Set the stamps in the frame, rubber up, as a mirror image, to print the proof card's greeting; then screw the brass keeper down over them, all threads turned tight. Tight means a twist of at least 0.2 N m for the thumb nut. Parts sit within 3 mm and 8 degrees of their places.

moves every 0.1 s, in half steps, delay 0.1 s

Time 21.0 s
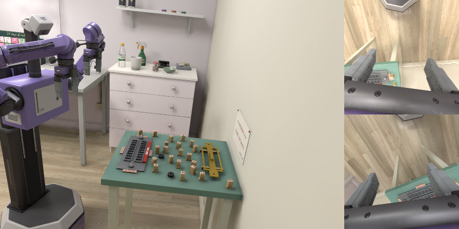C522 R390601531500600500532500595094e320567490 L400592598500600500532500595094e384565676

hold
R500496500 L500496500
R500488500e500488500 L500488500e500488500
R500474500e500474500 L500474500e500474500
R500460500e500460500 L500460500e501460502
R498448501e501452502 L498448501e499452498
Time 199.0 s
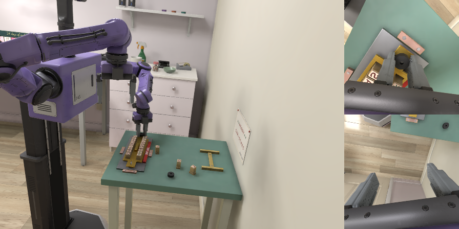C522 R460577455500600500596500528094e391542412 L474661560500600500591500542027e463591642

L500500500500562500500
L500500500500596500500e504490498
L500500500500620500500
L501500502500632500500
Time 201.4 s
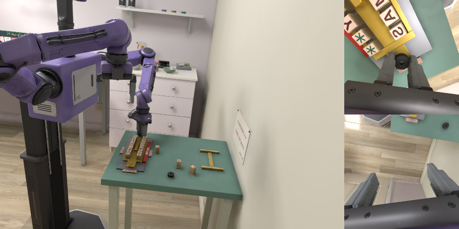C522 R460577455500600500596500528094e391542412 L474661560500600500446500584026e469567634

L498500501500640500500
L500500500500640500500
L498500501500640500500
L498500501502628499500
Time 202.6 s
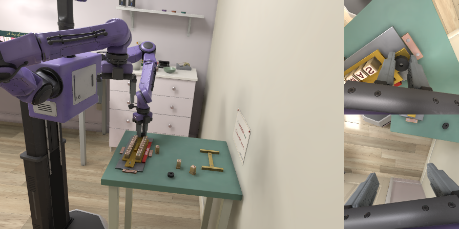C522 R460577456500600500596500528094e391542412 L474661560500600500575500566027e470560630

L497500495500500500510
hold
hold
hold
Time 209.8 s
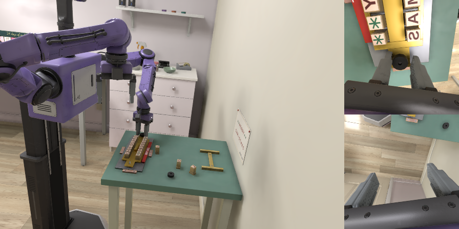C522 R460577455500600500596500528094e391542412 L475661560500600500408500538037e469571636

hold
hold
L498500501
hold
hold
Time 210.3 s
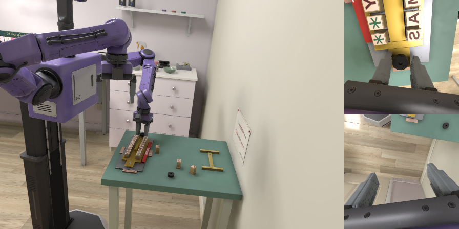C522 R460577455500600500596500528094e391542412 L475661560500600500408500538037e469571636

R511518506500500500460 L500470500
R528540513500502500460 L500440500
R551574525500502500460 L502432499
R571600535500504500486 L500448500
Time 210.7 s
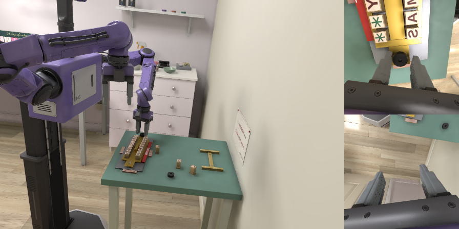C522 R463581457500600500596500527054e395542412 L475655560500600500408500538037e467567638

R585620542 L500472500
R592630546500504500500
R594632547501504497500
R592634548501504497500
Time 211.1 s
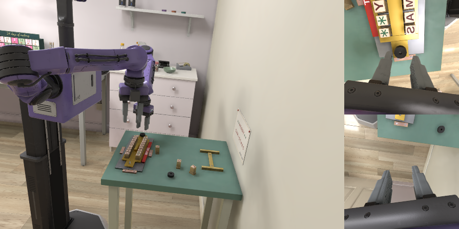C522 R477602464499600500597501525040e412545417 L475650560500600500408500538037e466566638

R592632546501504497500
R592632546501504497500
R594632547501504497500
R594634547501504497500
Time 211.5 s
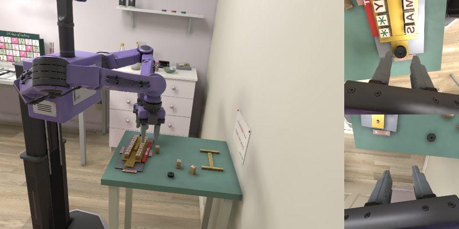C522 R493625472499600500597501523040e430553425 L475650560500600500408500538037e466566638

R592632546501504497500
R588626543500504496500
R572602537
R552574527
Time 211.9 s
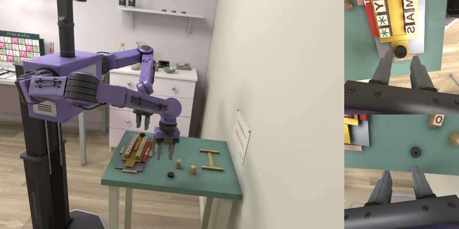C522 R509648480499600500598501520040e444566438 L475650560500600500408500538037e466566638

R529540515
R513516505499502498500
hold
hold
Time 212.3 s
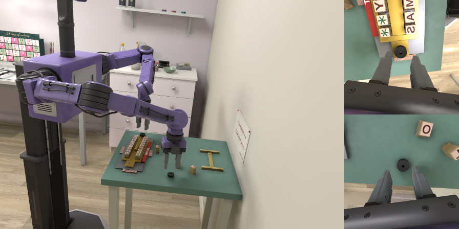C522 R514655482500600500598500519040e447570442 L475650560500600500408500538037e466566638

hold
R503524503500510500500
R504548505500518500500
R503562503500518500500
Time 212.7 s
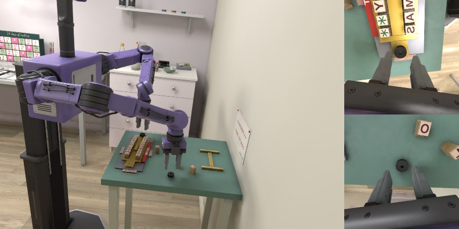C522 R515659483500600500599500514040e448572443 L475650560500600500408500538037e466566638

R503558501
R500538500
R498520501
hold
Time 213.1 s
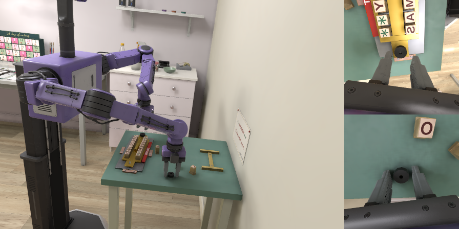C522 R515666483500600500600500510040e449577445 L475650560500600500408500538037e466566638

hold
hold
R500500500500500500460
hold
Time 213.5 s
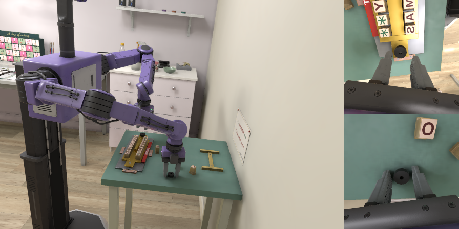C522 R515667483500600500600500510027e449577445 L475650560500600500408500538037e466566638

hold
hold
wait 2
R500462500 L511492510500492500500
R497428499500498500500 L525486521500484500500
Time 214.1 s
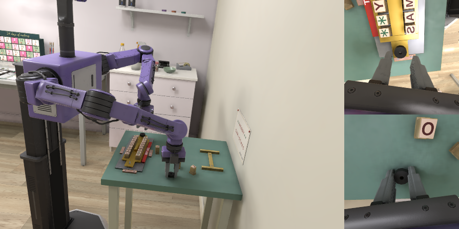C522 R515665483500600500600500510027e448576444 L476650560500600500407500537037e466566638

R482414504500484500500 L534488531500478500500
R458428508500464500500 L534492531502480499500
R422456516500432500500 L523498522502486499500
R393480521501404502500 Le495508509
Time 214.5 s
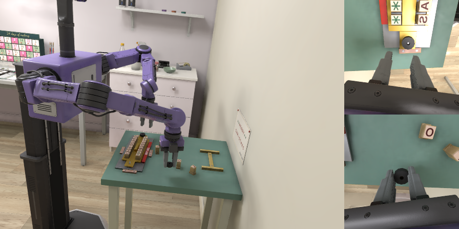C522 R509652484501600500596499529027e445567439 L481648565500600500404500526037e463566642

R370496524501384502500
R361500529499376503500
R358506530499376503500
R364512530499380503500
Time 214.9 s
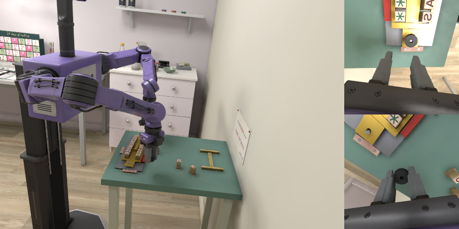C522 R486652489501600500553500585027e438561430 L481648565500600500403500525037e463567643

R389518522501402502500
R420520517501428502500
R455516507501458502500
L502500499
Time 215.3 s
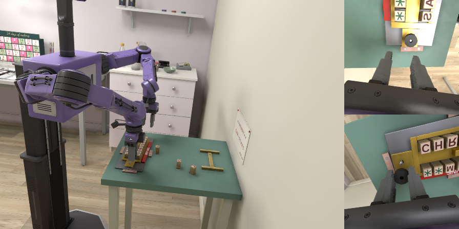C522 R470655492500600500507500600027e435559427 L481648565500600500403500525037e463567643

hold
hold
R498500501
R498502501500492500500
R498506501500454500500
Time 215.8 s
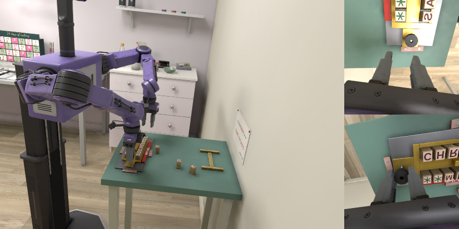C522 R469655492500600500505500600027e435559427 L482648565500600500403500525037e463567643

R498512501500414500500
R498514501500404500500
R499514503500422500500
R500518500500454500500
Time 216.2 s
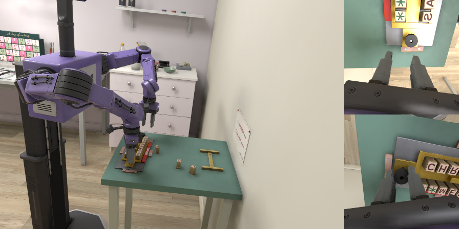C522 R469657492500600500461500592027e436558429 L482648565500600500403500525037e463567643

R500522500
R500518500
R500510500499498498500
R500502500
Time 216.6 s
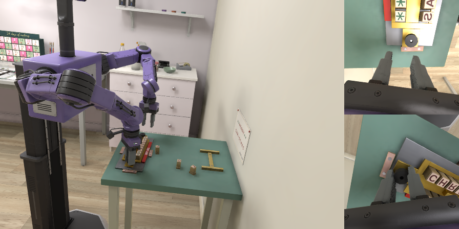C522 R469660492500600500448500585026e437559430 L482648565500600500403500525037e463567643

R500502500500500500500
hold
hold
R500502500500530500500
R500502500500562500500
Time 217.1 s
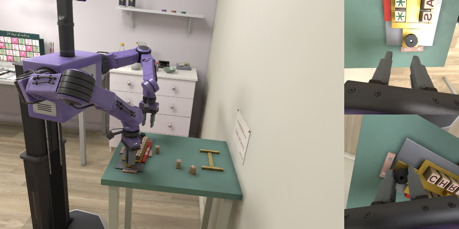C522 R469660492500600500448500585026e437559430 L481648565500600500403500525037e463567643

R500502500500596500500e498522492
R500502500500618500500
R500502500500630500500
R500502500500634500500
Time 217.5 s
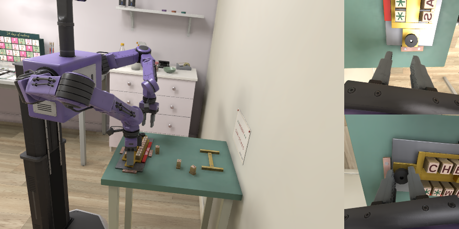C522 R469660492500600500502500600026e436563428 L482648565500600500403500525037e463567643

R500502500500636500500
R500502500500636500500
R500502500500636500500
R500502500500636500500
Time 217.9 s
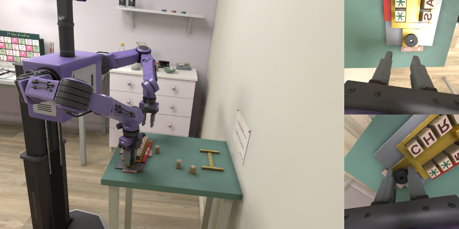C522 R469660493500600500574500567026e436566426 L482648565500600500403500525037e463567643

R500502500500636500500e494532487
R500502500500636500500
R500502500500636500500
R500502500500636500500
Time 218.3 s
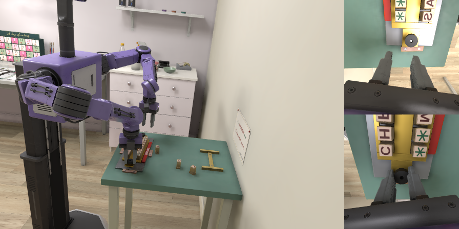C522 R469660493500600500600500493026e435571424 L482648565500600500403500525037e463567643

R500502500500636500500
R500502500502636499500
R500502500502636499500
R500502500502636499500
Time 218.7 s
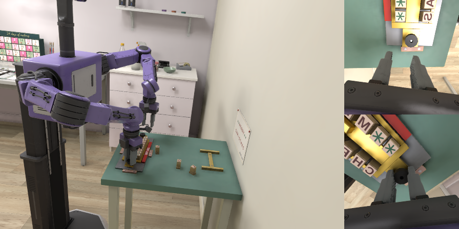C522 R469660493500600500563500422026e434575423 L482648565500600500403500525037e463567643

R500502500502636499500
R500502500502634499500e489536490
R500502500502634499500
R500502500502636499500
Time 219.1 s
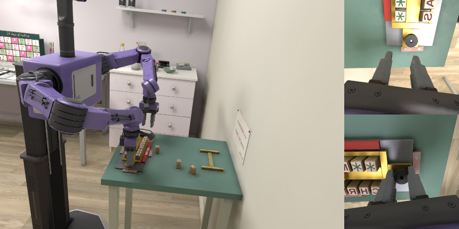C522 R469660492500600500488500401026e432581421 L482648565500600500403500525037e463567643

R500502500502636499500
R500502500502636499500
R500502500502636499500
R500502500502636499500
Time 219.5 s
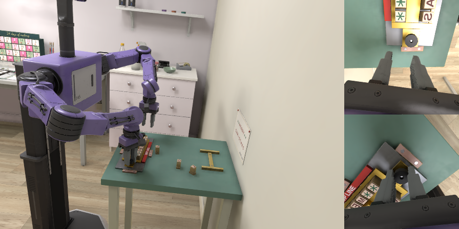C522 R469660492500600500420500440026e431586420 L482648565500600500403500525037e463567643

R500502500502636499500
R500502500502634499500e486544498
R500502500502620499500
R500502500502600499500
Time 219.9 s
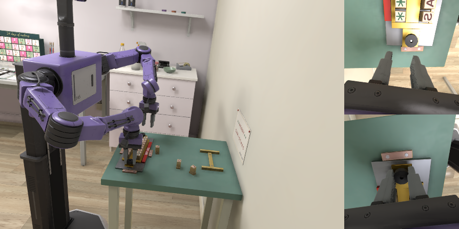C522 R469660492500600500401500517026e429592420 L482648565500600500403500525037e463567643

R500502500502564499500
R500502500500534500500
hold
hold
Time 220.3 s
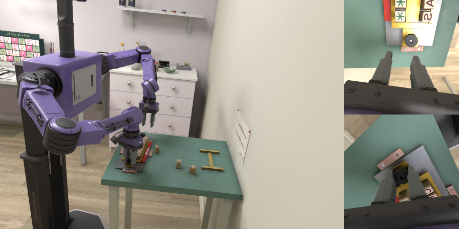C522 R469660492500600500414500551026e428594420 L482648565500600500403500525037e463567643

hold
R500502500500500500510
hold
hold
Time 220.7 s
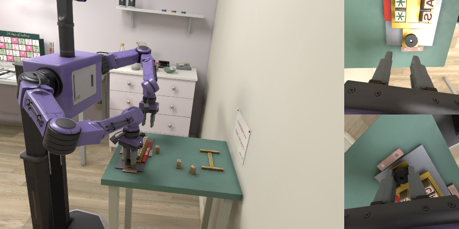C522 R469661492500600500414500551036e428595420 L482648565500600500403500525037e463567643

hold
R500500500500496500500
R500500500500472500500
R500500500500440500500
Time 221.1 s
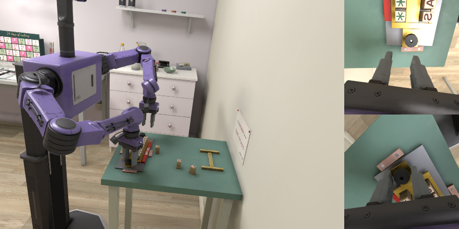C522 R469661492500600500412500547036e428594420 L482648565500600500403500525037e463567643

R500500500500406500500
R498498501500384500500
R500498500500372500500
R500498500500368500500
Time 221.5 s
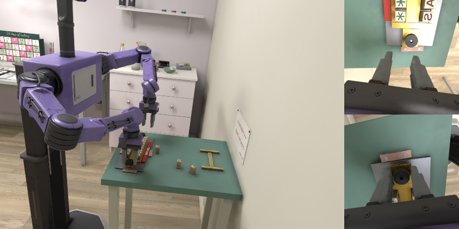C522 R469661492500600500401500485036e430589420 L482648565500600500403500525037e463567643

R500500500500368500500
R500500500500368500500
R500500500500368500500
R500500500500366500500
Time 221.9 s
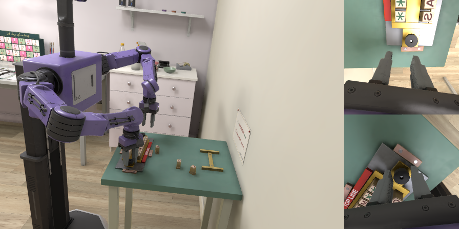C522 R469661492500600500442500418036e432583421 L482648565500600500403500525037e463567643

R500500500500366500500
R500500500500366500500e506474504
R500498500500366500500
R499500498500368500500
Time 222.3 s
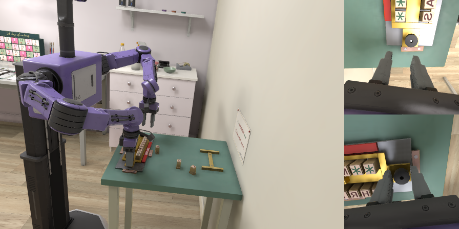C522 R469661492500600500520500402036e433578422 L482648565500600500403500525037e463567643

R499500498500368500500
R500500500500366500500
R498498501500366500500
R500498500500366500500
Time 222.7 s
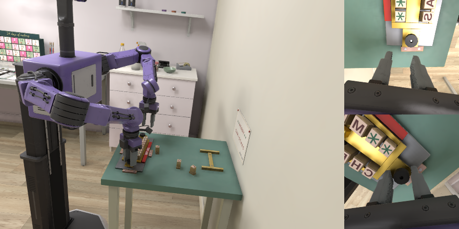C522 R469661492500600500585500447036e434573423 L482648565500600500403500525037e463567643

R500500500500366500500e507480510
R500500500500366500500
R500500500500368500500
R500500500500368500500
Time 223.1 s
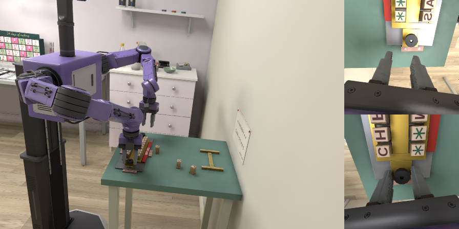C522 R469661492500600500597499525036e435568425 L482648565500600500403500525037e463567642

R500500500498368501500
R500500500498366501500
R500498500500366500500e502482510
R499500498500366500500
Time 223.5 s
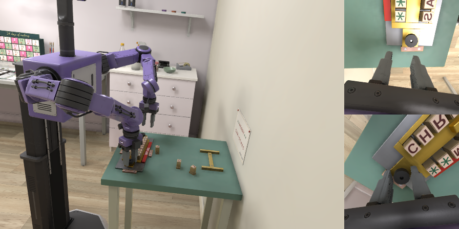C522 R469661492500600500549500587036e436564427 L482648565500600500403500525037e463567643

R500500500500366500500
R500500500500370500500
R500498500500382500500
R500500500500402500500
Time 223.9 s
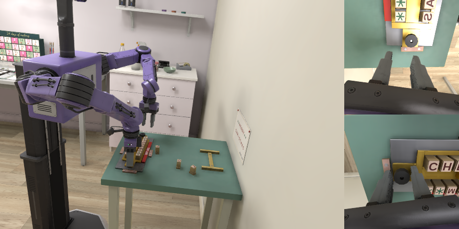C522 R469661492500600500473500596036e437561429 L482648565500600500403500525037e463567643

R500500500500438500500
R500500500498470501500
hold
hold
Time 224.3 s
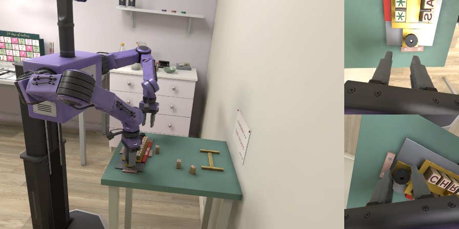C522 R469661492500600500448500585036e437560430 L482648565500600500403500525037e463567643

hold
R500500500500500500464
hold
R500498500
hold
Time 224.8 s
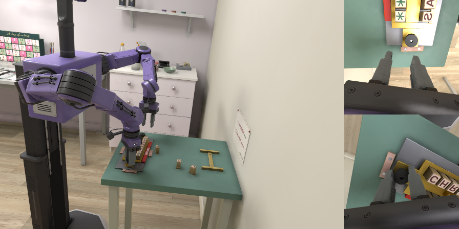C522 R469661492500600500447500585028e437560430 L482648565500600500403500525037e463567643

R500498500500506500500
R500498500500530500500
R500498500500560500500
R500498500500592500500
R500498500500616500500
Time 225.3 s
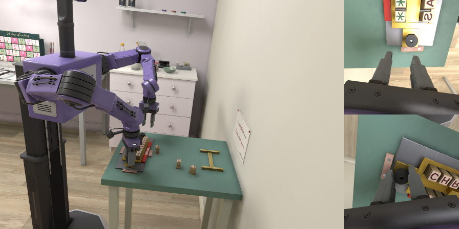C522 R469661492500600500468500595028e437561429 L482648565500600500403500525037e463567643

R500498500500628500500
R500498500500632500500e496526486
R498498501500632500500
R498498501500634500500
